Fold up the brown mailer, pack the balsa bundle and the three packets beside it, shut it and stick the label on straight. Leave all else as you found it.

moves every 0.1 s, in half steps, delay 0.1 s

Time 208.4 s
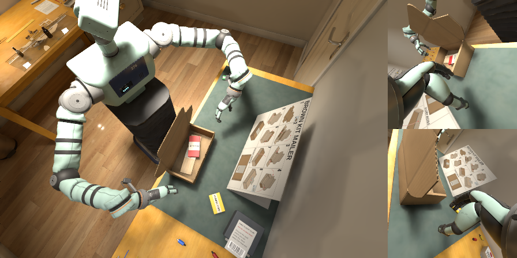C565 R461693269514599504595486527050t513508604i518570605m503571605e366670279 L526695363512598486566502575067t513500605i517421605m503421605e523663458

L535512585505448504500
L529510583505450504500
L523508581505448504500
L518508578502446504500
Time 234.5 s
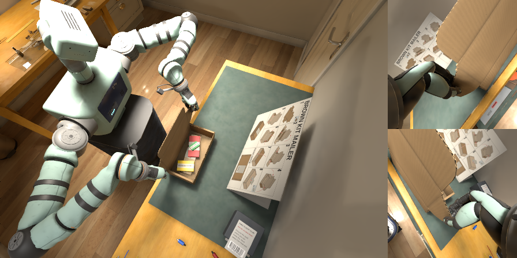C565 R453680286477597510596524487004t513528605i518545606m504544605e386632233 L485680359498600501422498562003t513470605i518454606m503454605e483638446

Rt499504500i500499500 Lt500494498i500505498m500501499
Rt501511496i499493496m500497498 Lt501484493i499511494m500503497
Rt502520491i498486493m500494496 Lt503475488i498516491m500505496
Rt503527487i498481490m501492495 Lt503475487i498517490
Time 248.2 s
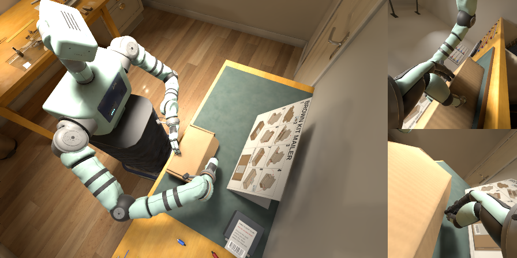C565 R508715302499597524551480584000t512538600i520544606m503538604e429676258 L468707319522577440489563577050t513492604i518430605m503429605e450711432

R506480499508494522500 L500502503
R503460500508496519500 L500500503
R499456502506496512500 L502500501i500503501
R496456502502498507500 L502500501
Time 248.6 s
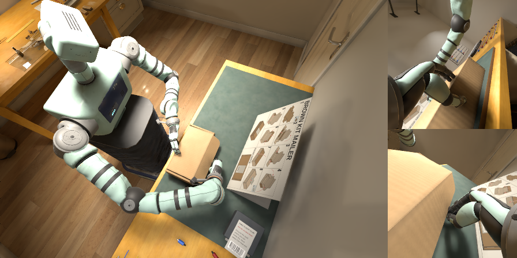C565 R509712302483594529549482585000t512538600i520543606m503538604e435672262 L468706319522577441489562577049t513492604i518432605m504430605e450711432

R492460504 L502500501i500501501
R492476504 Li500499500
R495490504 Li500498500
Li500497499m498506500
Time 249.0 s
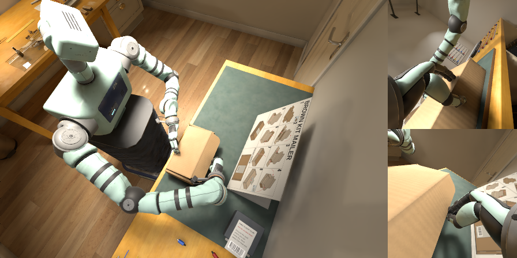C565 R509706302481594530549483585000t512538600i520543606m503538604e436669261 L467705320522577440490563577048t513492604i518433606m505430605e451711432

Lm498505500
R494494505 Li500498500m498505501
R485486509500498497500 L504502501
R475478516498498496500 L503500502m498505501
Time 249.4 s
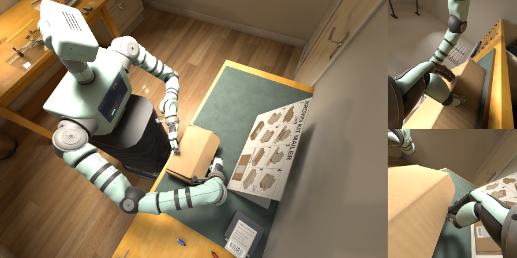C565 R508706303482594529549483585000t512538600i520542606m503539604e435669260 L467704320522577440490563577050t513492604i518429605m504430605e451711432

R465476519496500495500 L503498502m497505501
R460478519496502492500 L504496501
R458482521494502488500 L506496499
R458486521492502484500e461496465 L506498499m497504500
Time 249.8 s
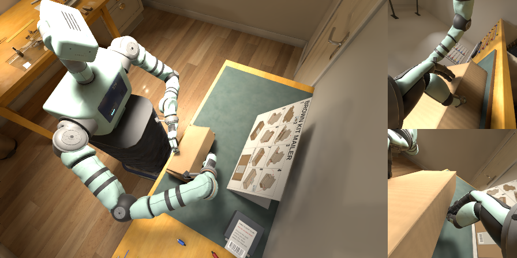C565 R501702306488596526549483585000t512538600i520543606m503539604e427670253 L467702320522577441490563577049t513492604i518429606m504431605e452710432

R461490520492502484500 L507500501
R466494517494502488500 L507500501m498502500
R479496511i500502501
Ri500501500 Lm499501501
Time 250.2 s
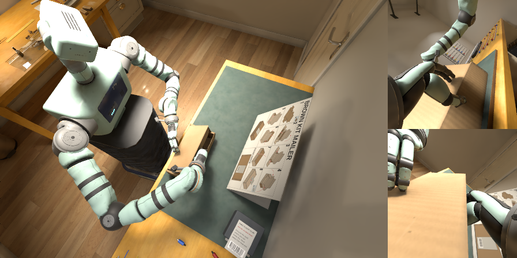C565 R495701309498598521549482585000t512538600i520543606m503539604e421669248 L467702320522578441490562578049t513492604i518429606m503432605e452710431

R496496505500500500500t499507498i499495498m501499499 Lm499500501
Rt501517493i498488494m501496497 Lm499499501
Rt502520491i498486492m501494496
Ri496489493 Lm499498501
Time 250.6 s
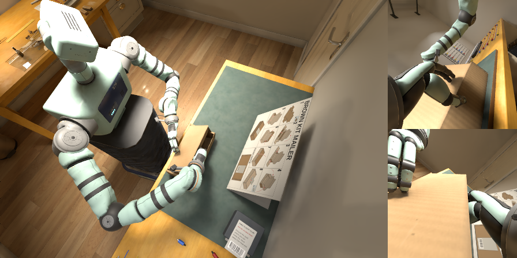C565 R495701309497598522549482585000t513544599i520537603m504540604e421669248 L467702320522578441490562578049t513492604i518429606m503432605e452710431

Ri497492495
R498498503498500499500t503514493i500490495 Lm499498501
Rt504514493i501489494 Lm499497501
R499498502496500495500 L504504501502498501500
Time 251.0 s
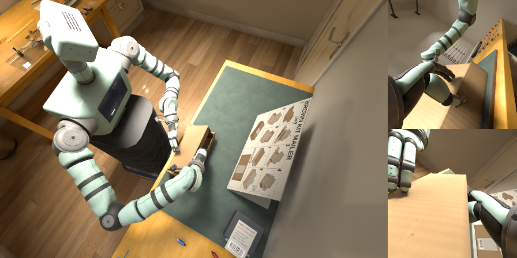C565 R495701309497598522549482586000t511545599i516539603m504541605e421669248 L467702320522578441489562578049t513492604i518429606m503431605e452710431

R503496500491502485500t504514493i500488493 L506508499502496501500m499496502
R508496499487502477500 L507510498
R511496499486504476500t504514493 L508514496
R511496499488504480500i499488494 L508518496m498496502
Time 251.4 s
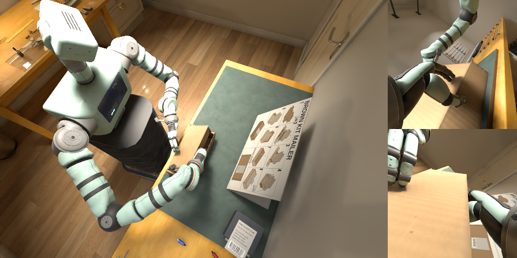C565 R497700308511598514547482586000t512546600i518540603m505541605e420669247 L467702320523577440489563577050t513492604i518429606m504430604e451711431

R510494497 L508522496
R508494499 L508524496
R507492498 L508524493506498502500
R502492497502502501500 L506522492m499500503
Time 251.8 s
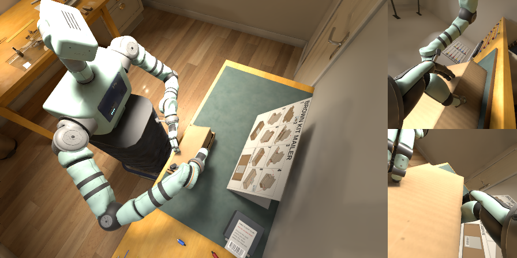C565 R500700308515598512547483587000t512547600i518540604m505542605e421669247 L468705320524576440489563577052t513492604i518429606m503426605e450711432

R500492497503500502500 L502516494m500501503
Lm500502503
R498494499500500503500
R498494499502500504500 Lm501504502
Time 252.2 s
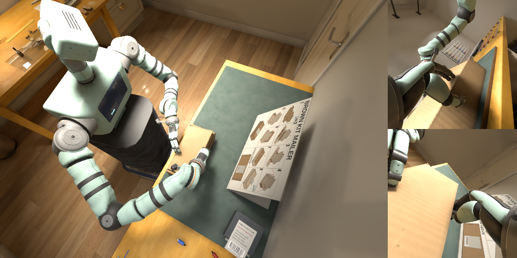C565 R500699307513598513547483586000t512547600i518540604m505542605e421669247 L468705320524576440489563576052t513492604i518429606m502425606e449712432

R498494499 Lm501505501
Lm501506501
Ri499488494 L502510494
Rt501505497i500493498m499494498 Lm501506501
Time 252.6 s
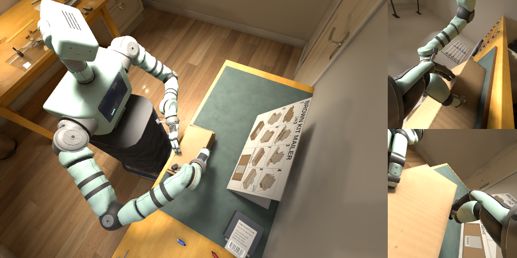C565 R500699307511598513548483586000t512547600i518540604m505542605e422668248 L468705320524576440488563576052t513492604i518429606m503426606e449712432

R496484499t500498500i501498501m498497500 Lm501507501
R494454501503502500500t499492501i501502501m499499500
R485436506507504498500i500502501 Lm501508500
R464464517512510497500t499494501i501502501 Lm501508500
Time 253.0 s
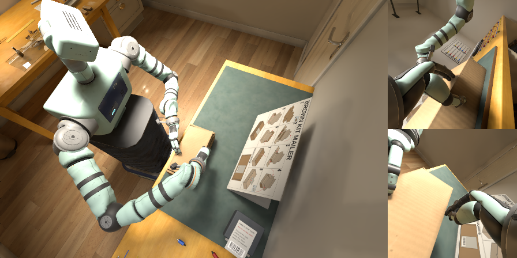C565 R499691308512598516549480585000t512544599i519541605m503540605e421665246 L468706320524577441488563577051t513492604i518429606m503428606e449712432

R454500520514514498500
R472518513510508500500t498495501i501502500 Lm501507499
R494526505t498495501
R503532500t498495501
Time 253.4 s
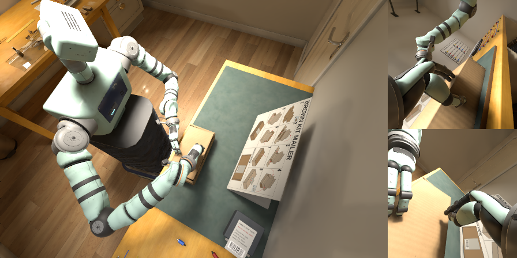C565 R493694311514597521554474580000t512542599i520541605m503540605e415668244 L468706319524577441488562577051t513492604i518429606m503428606e449712432

R504532498t498495501i501503501 Lm502508499
R503530500
R501526498t497495501i502504501 Li500500499
R500516500
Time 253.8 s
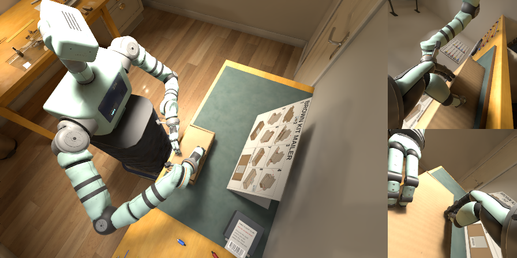C565 R494702310514597522554474580000t512541598i520542606m503539604e415672245 L468706319524578442488562577050t513492604i518429605m504430606e449712432

Lm500506499
R499498502
Ri501504501 Li500500501m500505499
R499490502 L499488504
R495468504t496495501 L502452507m499504498
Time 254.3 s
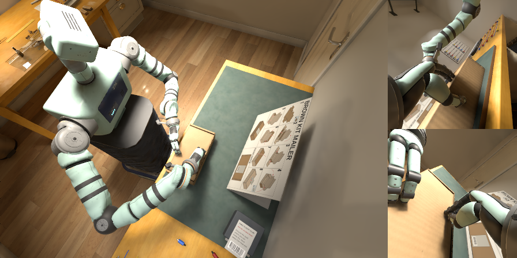C565 R494702310514597522554474580000t512541598i520541605m503539604e415672245 L468706319524578442488562578049t513492604i518429605m504432605e450711431

R491446505i502504501 L513426515504504501500t500495500i500504500m499500500
R491440505i502505501 L534438534520514503500t500494500i500510500m499497501
R494448498503506502500t496495501 L555460553536524505500i500507500m500497501
R503470477512524517500t496490502i503509502m499507502 L569476564543528506500t500495500i500505500e603356550
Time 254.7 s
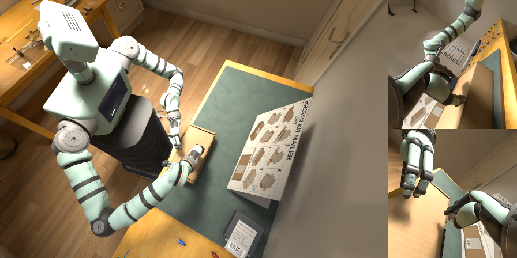C565 R493691311514597522555474580000t512540598i521541605m503539604e415666243 L473695325518584449493553585041t513488604i518435606m503433605e468694436

R509488456522540530500t496482502i502515503m499511502 L575480569545528507500t500496500i500503500m500499500e576362542
R509496446525544532500t496479502i502517503m499514502 L574480571547528508500t500496500e553378526
R510496445527546531500t498485502i501515502m500513501 L574480571547528508500t500497500i500504499m500502500
R512496446527546531500t501493502i500510501m501509500 L573480569544530509500t500501500i500501500m500501500
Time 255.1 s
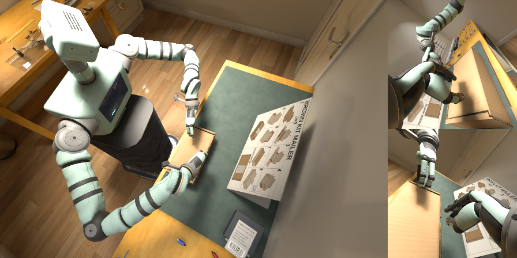C565 R495689301502594535580478556015t509524600i522553608m502550606e410662239 L490692341506597478510521597036t513484604i518439606m503432605e481668443

R512496446528546532500t502498502i498504500 L564484560539526508500t500499500m500505500
R512496446528546532500t502501502i498501499 L536488535522514504500i500499500m500505500
R512496446528546529500i498501499 L510494513507504501500m500505500
R511494447529546528500t501501501i499502498 Lt500494499i500504499m500501499
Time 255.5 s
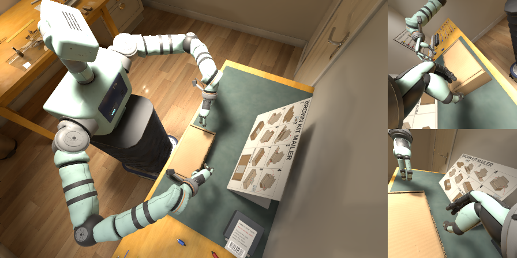C565 R498688289496583556598492520023t510520602i520556608m503557606e406659237 L500689351500600499524501597032t513483604i518440605m503437605e484659441

R511496447529546528500t501501501i499503498 Lt500501500i500499500m500501500
R513498447530546526500t501501501 Lt500501500m500501500
R515498445532546525500t501501501i499501499
R513498444532546525500 Li500499500
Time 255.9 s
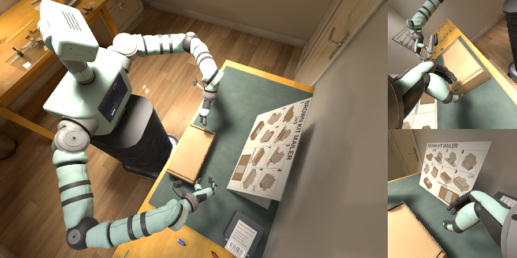C565 R501688278503567574598513485023t511521603i519558606m503557606e403656236 L500689351500600500524500597030t513482604i518440605m503438605e484659441

R512498446533546526500t501501501i499499499m500500499
R512496446534546524500
R512498446533546523500
R513498444533546523500t501500500
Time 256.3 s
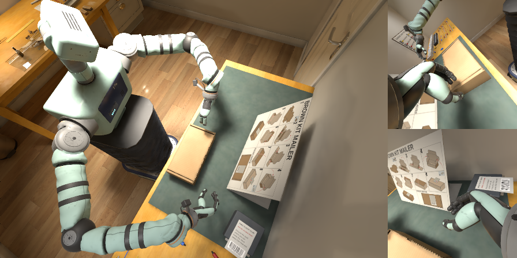C565 R505687265520547586582539459022t512522604i518556605m503557605e402654235 L500690351500600500524500597031t513482604i518439605m504439605e484659441

R513498444534546521500
R513500444535546520500
R511502443535546520500
R511500443536546518500
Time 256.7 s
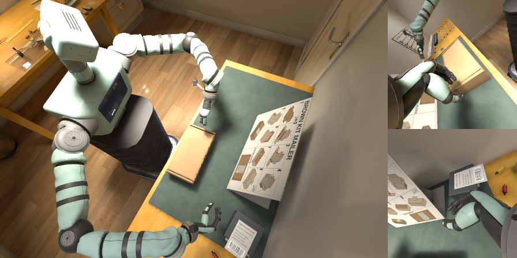C565 R509687252544529585557564449022t513522604i518557605m503557605e402653235 L500690351500600500524500597031t513482604i518439605m504439605e484659441

R511500443535546517500
R511502443535546517500e513490503
R511502443538546517500
R511502443539546515500
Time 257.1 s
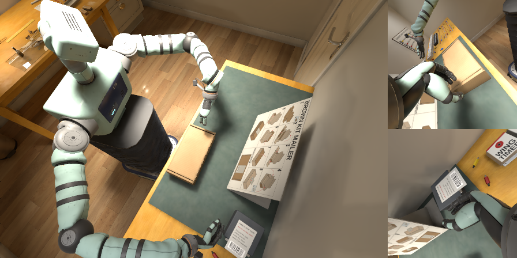C565 R513688238569514571529585455022t513522604i518557605m503557605e403651235 L500690351500600500524500597031t513482604i518439605m504439605e484659441

R510502442537546514500
R508504441537546514500
R509504443539548512500
R510506445539548512500
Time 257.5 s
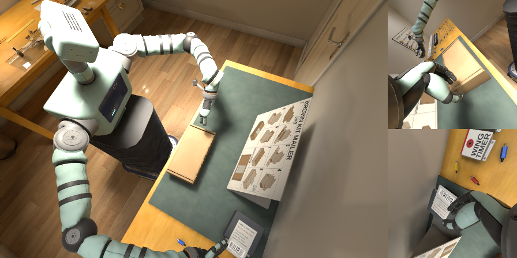C565 R516689223589505545506597477022t513522604i518557605m503557605e407651236 L500690351500600500524500597031t513482604i518439605m504439605e484659441

R507514449535542510500
R505526468522528504500t500508499i500495499m500498500
R501540483509514502500t500502500i500498500
R499550494503506502500t501509498i500494499m500497500e520548516
